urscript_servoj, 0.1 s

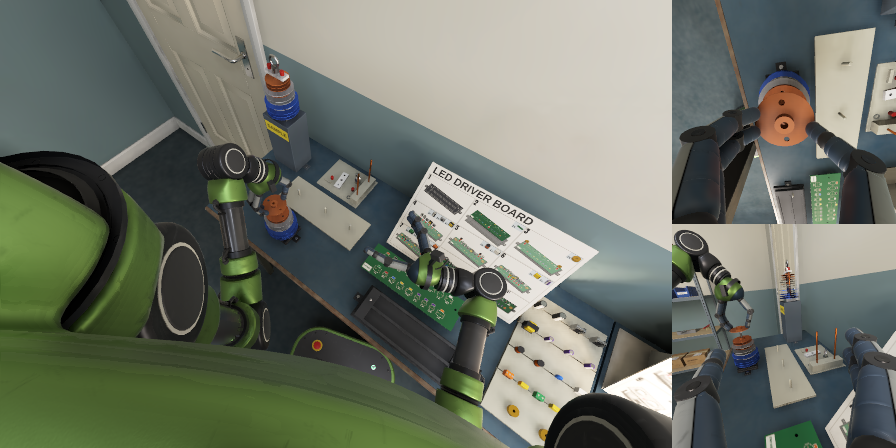R joints 4 -16 110 91 -102 4, 418 -12 221, 53 85 0, 85 -53 0, 126, tips 0 -75 146, 12 74 147, -12 74 147. L joints 26 -3 129 33 -100 136, 426 327 177, 0 1 -100, 85 -52 0, 49, tips 0 33 145, 12 -34 147, -12 -33 147. Torso joints 662. Camera 92 22 848, 43 15 -89, 33 -94 0
servoj([0.0647, -0.2750, 1.9214, 1.5864, -1.7747, 0.0755]) # right
rq_move(0) # right
set_thumb([0.000, -0.075, 0.146]) # right
set_index([0.012, 0.074, 0.147]) # right
set_middle([-0.012, 0.074, 0.147]) # right
servoj([0.4607, -0.0473, 2.2564, 0.5801, -1.7503, 2.3754]) # left
rq_move(155) # left
set_thumb([0.000, 0.033, 0.145]) # left
set_index([0.012, -0.034, 0.147]) # left
set_middle([-0.012, -0.033, 0.147]) # left
set_torso([0.662])

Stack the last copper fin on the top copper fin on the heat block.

servoj([0.4599, -0.0679, 2.2334, 0.5743, -1.7103, 2.3488]) # left
rq_move(185) # left
set_thumb([0.000, 0.024, 0.144]) # left
set_index([0.012, -0.027, 0.146]) # left
set_middle([-0.012, -0.027, 0.146]) # left
